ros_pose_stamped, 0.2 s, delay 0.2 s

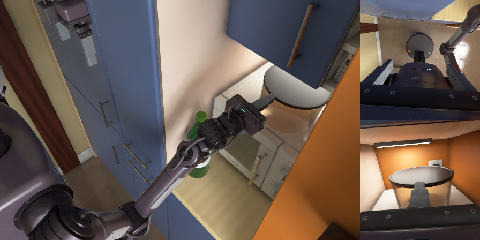R 698 -261 420, 99 -10 3, -10 -99 0, 0. L 308 23 634, 0 0 -100, 0 -100 0, 110. Camera 117 -536 1040, 42 48 -77, 75 -66 0
right_pose: {position: {x: 0.6979, y: -0.2609, z: 0.4205}, orientation: {x: 0.694, y: -0.036, z: 0.718, w: 0.038}}
right_gripper: {position: 0.0000}
left_pose: {position: {x: 0.3077, y: 0.0233, z: 0.6339}, orientation: {x: -1.000, y: 0.000, z: 0.001, w: 0.001}}
left_gripper: {position: 0.1100}

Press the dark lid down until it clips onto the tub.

right_pose: {position: {x: 0.7137, y: -0.2525, z: 0.4405}, orientation: {x: 0.735, y: -0.031, z: 0.677, w: 0.030}}
left_pose: {position: {x: 0.3071, y: 0.0234, z: 0.6339}, orientation: {x: -1.000, y: 0.000, z: 0.002, w: 0.000}}
